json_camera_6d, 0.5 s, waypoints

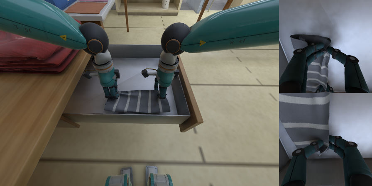R 90 -2 431, -1 56 83, 0 -83 56, 9, tips 0 -14 144, 12 12 146, -12 12 146. L -113 -2 431, 1 56 83, 2 -83 56, 8, tips 0 13 144, 12 -12 145, -12 -12 145. Base. Head 0 56. Camera 1032, 0 -56 -83
{"right": {"position": [0.090, -0.002, 0.431], "rotation": [-1.000, 0.000, -0.008, -0.005, -0.828, 0.561], "gripper": 0.009, "thumb": [0.000, -0.014, 0.144], "index": [0.012, 0.012, 0.146], "middle": [-0.012, 0.012, 0.146]}, "left": {"position": [-0.113, -0.002, 0.431], "rotation": [-1.000, -0.007, 0.018, 0.016, -0.825, 0.564], "gripper": 0.008, "thumb": [0.000, 0.013, 0.144], "index": [0.012, -0.012, 0.145], "middle": [-0.012, -0.012, 0.145]}, "base": [0.000, 0.000, 0.000], "head": [0.000, 0.979]}

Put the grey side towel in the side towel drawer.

{"right": {"position": [0.090, -0.008, 0.435], "rotation": [-1.000, -0.001, -0.009, -0.004, -0.829, 0.560], "gripper": 0.037, "thumb": [0.000, -0.028, 0.145], "index": [0.012, 0.026, 0.146], "middle": [-0.012, 0.026, 0.146]}, "left": {"position": [-0.113, -0.007, 0.434], "rotation": [-1.000, -0.008, 0.018, 0.017, -0.826, 0.564], "gripper": 0.037, "thumb": [0.000, 0.028, 0.145], "index": [0.012, -0.028, 0.147], "middle": [-0.012, -0.027, 0.146]}, "base": [0.000, 0.000, 0.000], "head": [0.000, 0.976]}
